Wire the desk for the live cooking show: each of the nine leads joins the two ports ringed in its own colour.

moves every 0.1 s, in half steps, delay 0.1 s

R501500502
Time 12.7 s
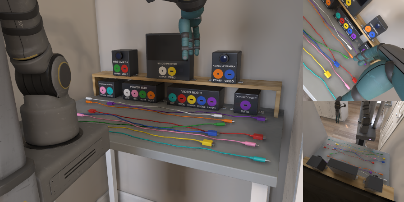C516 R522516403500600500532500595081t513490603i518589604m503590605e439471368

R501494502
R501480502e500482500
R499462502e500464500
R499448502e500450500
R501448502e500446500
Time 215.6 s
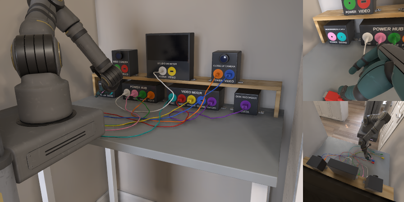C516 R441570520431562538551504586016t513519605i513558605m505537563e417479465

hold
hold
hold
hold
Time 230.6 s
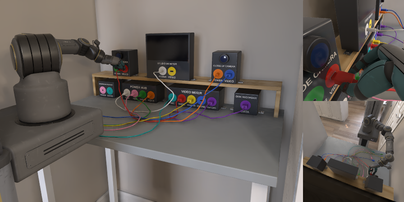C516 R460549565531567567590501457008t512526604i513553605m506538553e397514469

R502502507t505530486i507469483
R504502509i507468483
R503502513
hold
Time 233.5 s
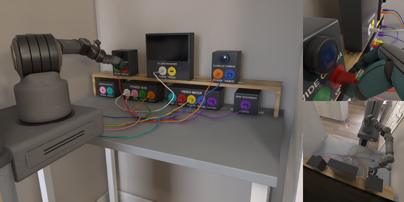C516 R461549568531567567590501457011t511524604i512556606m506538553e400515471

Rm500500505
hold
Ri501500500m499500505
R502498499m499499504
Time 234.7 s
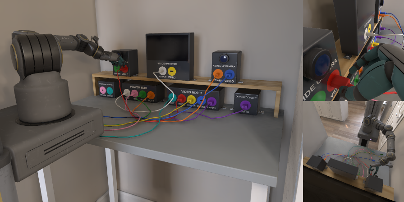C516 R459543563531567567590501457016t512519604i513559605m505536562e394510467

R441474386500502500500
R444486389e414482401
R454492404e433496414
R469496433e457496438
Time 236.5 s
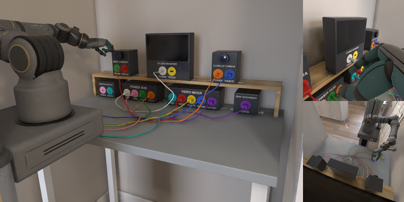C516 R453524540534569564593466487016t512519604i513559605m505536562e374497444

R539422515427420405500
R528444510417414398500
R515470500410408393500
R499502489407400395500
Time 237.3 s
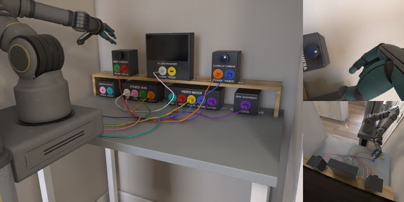C516 R456516538558566548474459587016t512519604i513559605m505536562e384477439

R424590400444376447500e547446482
R418582387456380463500e544452483
R417568383467388478500e542458485
R422550386477402492500
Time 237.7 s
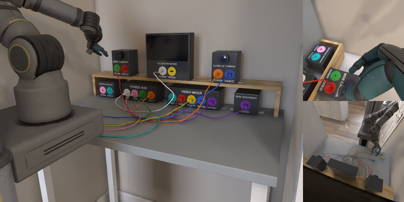C516 R445529524543566561420498559016t512519604i513559605m505536562e389470437

R431536399484418499500
R446522418491436504500
R462512442495456505500
R480504467496474505500
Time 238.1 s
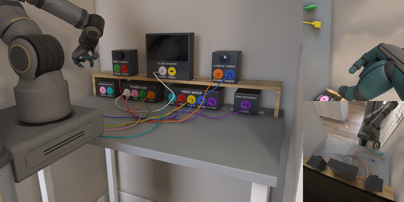C516 R432537507513572568401506512016t512519604i513559605m505536562e394465435

R494502486
hold
R502500501
hold
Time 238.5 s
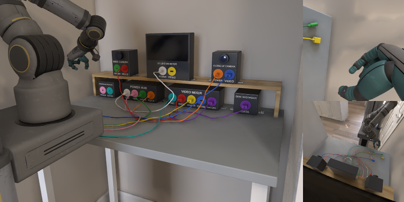C516 R428538503503573568400504501016t512519604i513559605m505536562e396464435

hold
hold
hold
R504498501
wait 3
R504538499
R504578499e516514546
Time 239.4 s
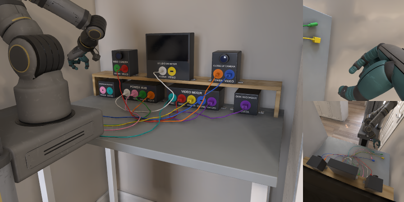C516 R429538503503573568400504501016t512519604i513559605m505536562e396464435

R504608501e520528570
R502618501e515542581
R501620498e511556586
R501620496e509566586
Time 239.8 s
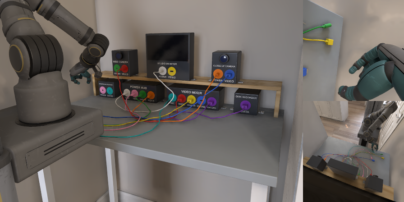C516 R429557503503573568400504501016t512519604i513559605m505536562e399470448

R503616497e509574579
R502610499e511576572
R502588499
R502564499
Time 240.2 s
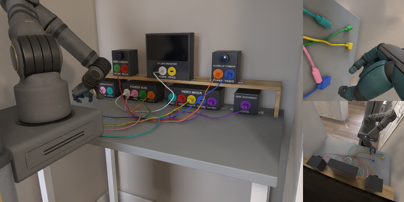C516 R429576503503573568400504501016t512519604i513559605m505536562e401482461

R501538498
R501520498
hold
R502502501
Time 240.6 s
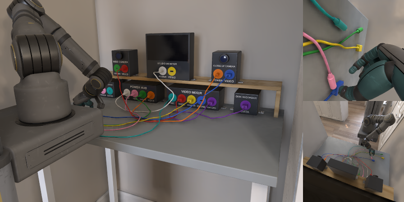C516 R429581503503573568400504501016t512519604i513559605m505536562e402486463

hold
hold
R504518501t501504500i500497500
R505536504
R505544504i499497500
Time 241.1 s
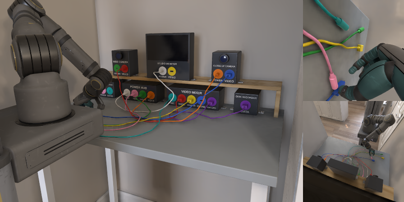C516 R429583503503573568400504501013t513522604i513557605m505536562e402488465

R503536505500498500500t500504499i500496499
R501524502t501517495i502483495m500500498
R501514502t500502500i500497500m500500499
Rt501513496i502488496m500500498
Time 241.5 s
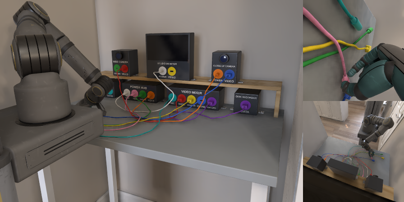C516 R429589504503573568400504500000t513532602i514547603m505536561e404492467

R502504501t500491503i499509503m500500501
hold
Rt499489503i498510503
Rt499495501i499505501
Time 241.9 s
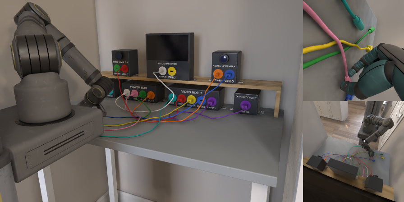C516 R429589504503573568400504500007t513525604i513552605m505536562e404493468

Rt500499500
Rt500508500i501494500
Ri501494500
Ri501493500
Rt500507499i501492499
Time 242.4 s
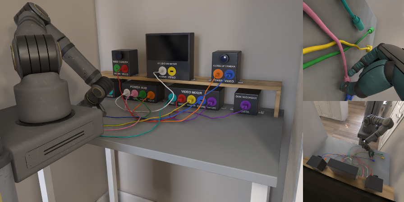C516 R429589504503573568400504500004t513528605i513552606m505537562e404492467

Rt500506499i501492499
Rt500506500i501492499
Rt500503499i501494498
Rt501507497i502490496m500500498
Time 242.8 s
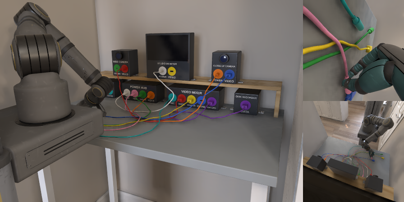C516 R429589504502573568400504500000t512532605i513549607m505537562e404492467

R502498501t502509496i502490496m500500497
R502494501t502511496i501493497
R502486501t501512497i501492497m500500497e491492493
R502474501t501510498i501495498e489484488
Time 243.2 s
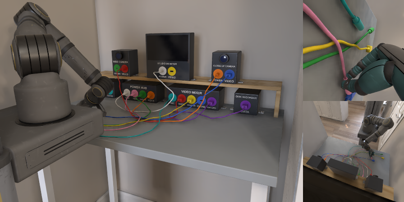C516 R429589504503573568400504500000t513530605i514544606m505537559e403492467

R502468501t501509498m500500497
R502470501t501510498
R502478499t501511497i501495498m500500499
R502484499
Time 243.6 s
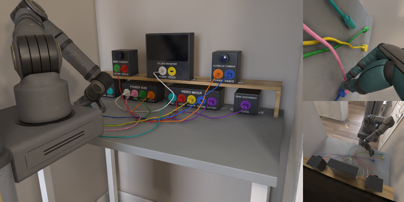C516 R429584504503573568400504500000t512529606i514543606m505537556e402489465

hold
hold
hold
hold
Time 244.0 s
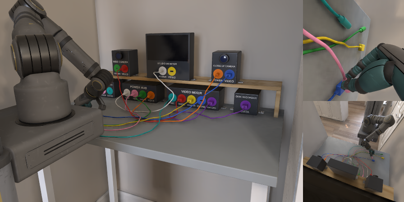C516 R429583504503573568400504500000t512530606i514544606m505537556e402488465

R512472530502514501500
R524446561502526501500
R532426586504536501500
R532426592504538501500e496456470
R524436598504538501500e493472475
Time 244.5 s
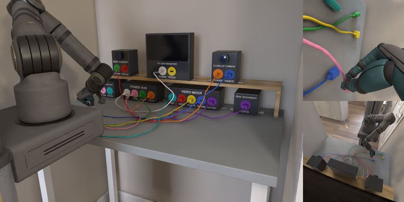C516 R432576512510573568401504511000t512530606i514544606m505537556e403483462

R513452601503536503500e490486485
R497472605501532502500t501512497i500493498e489504495
R484492610501528502500t501513497
R472512613502526501500t501513496i501492497m500501499
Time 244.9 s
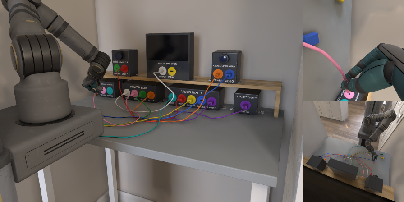C516 R435567531525572565406502533000t512530606i514544606m505537556e401480459

R465524617502524501500t502513496i502491497
R459532617502524501500m500501498
R456534619501522502500i502489496
R456534619501522502500e497568532
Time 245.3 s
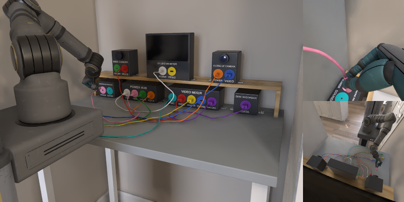C516 R429571550533572561411502546000t512532605i515546606m505538555e400488463

R459536617501522502500
R465536611502520501500
R476534601502516501500
R491528576502510501500
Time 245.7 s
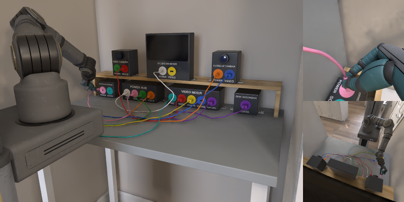C516 R423576570540572557418501557000t512532605i514546606m505538554e402500469

R504520553
R510514530
R508508515t502510497i501490497
R507504506t502509498i501492498m500499501
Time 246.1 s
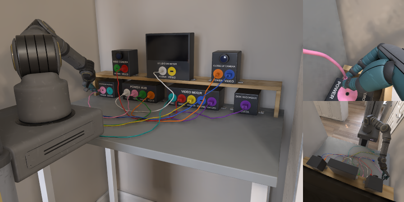C516 R423579578542572556420500560000t512532605i514546606m505538554e406506472

Rm500499502
R502500501
Ri500492497
hold
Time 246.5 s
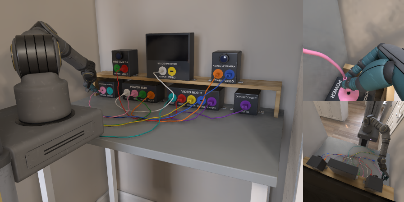C516 R423580579542572556420500560000t512531606i515545606m505537556e407507473

hold
hold
hold
R501498498
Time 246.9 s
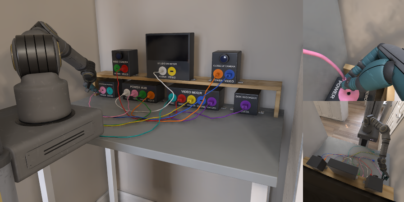C516 R423580579542572556420500560000t512530606i514543605m505537556e407507473

hold
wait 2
R505498504495508503500
R506496508493514504500
R507496510
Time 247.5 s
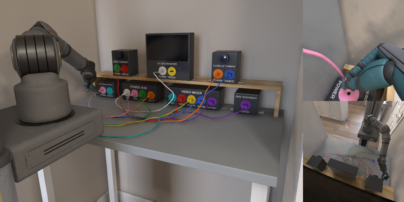C516 R423580579542573554421500561000t512530606i514543605m505537556e408507473

R509496511497508503500
R509498511
R511498512
hold
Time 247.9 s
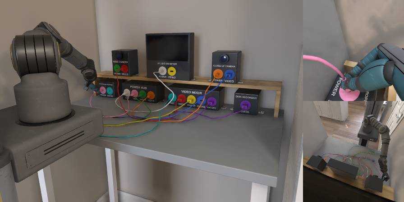C516 R424580581544575550424501565000t512530606i514543605m505537556e410508474

Rt501512497i501493498m500500501
Rt500514496
Rt500515496i501492497m500500499
Rt501516496
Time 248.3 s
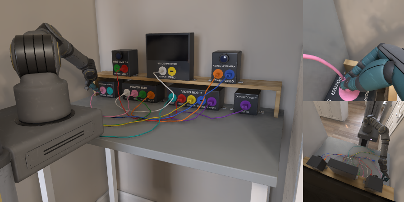C516 R425580581543575550424501565000t513529607i514542605m505537557e411508474

hold
hold
R510498509
R512498516m500500501
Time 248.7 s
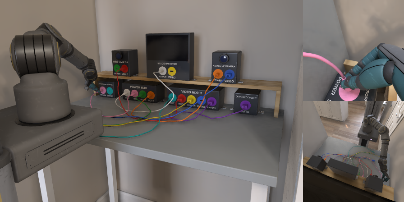C516 R425580581543575550424501565000t513531606i514544606m505537555e411508474

R517498521
R517498521
R516500517501500498500m500500501
hold
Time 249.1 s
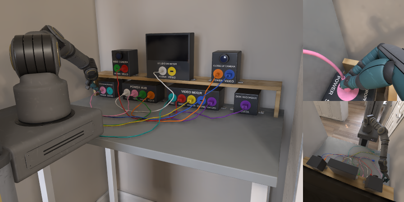C516 R425579583543575550424500565000t515529607i514542605m505537556e413511475

R511502505
R507502498i501493497
R504504495
R500504494
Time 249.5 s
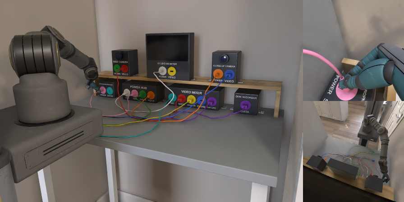C516 R425579583544575550424501565000t515529607i514541605m505537557e412510475

hold
hold
Rt501513496
Rt502512496
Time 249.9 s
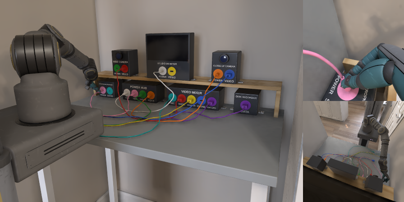C516 R425579583544574551424501565000t513532606i514542605m505537557e412509474

hold
R502502499t501511496i501493497
hold
hold
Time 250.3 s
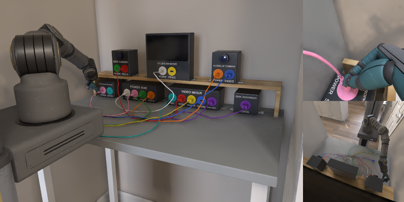C516 R425579583544574551424501565000t512534605i514541605m505537557e411509474

hold
R502500499t502508497i501494498m500500501
R501498498t502499499i500503500m500500502
R499498496t502489500i499513501m500500504
R498492493t501486499i498516500m500500505
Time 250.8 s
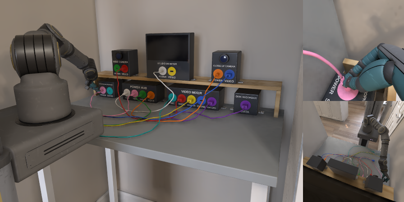C516 R425579582544574550424501565000t512532605i514545605m505537559e411508474

R492476483i499514500m500500503
R486456469t500493500
R478436454t500497500i500503500
R469422439
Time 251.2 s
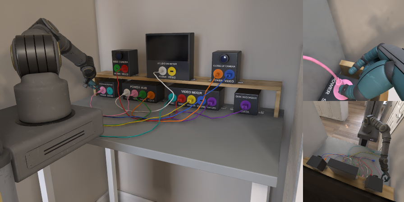C516 R423574578544574551424501565015t513520604i513559605m505537562e407501472

R464414428e448402442
R460412420
R457412415
R456412413
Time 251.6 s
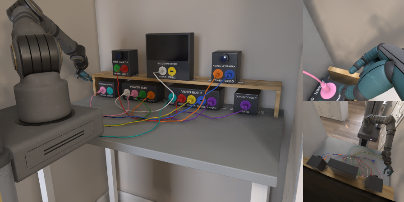C516 R417561568544574551424501564016t513520604i513559605m505537562e401488464

R457412411
R458414413
R464428428
R472444444e515446438
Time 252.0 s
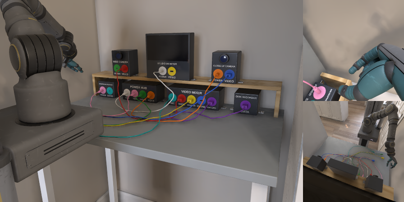C516 R409547553544574551424501565016t513520604i513559605m505537562e398472450

R483466464
R493480481
R498492491
hold
